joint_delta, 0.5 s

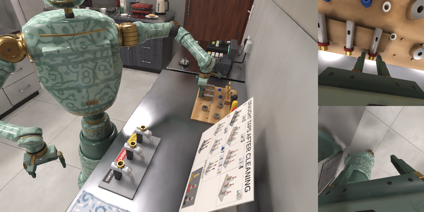R joints 18 46 -44 116 77 -109 84, 327 -249 822, 0 0 -100, 0 -100 0, 110. L joints 101 110 -119 98 107 -80 60, 227 620 931, 0 1 -100, 72 -69 -1, 32. Torso joints 394. Base. Camera 959 -31 1561, -71 35 -61, 43 90 2

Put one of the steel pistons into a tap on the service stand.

R500500500501500499501500 L501501500500500499499476 B500500500
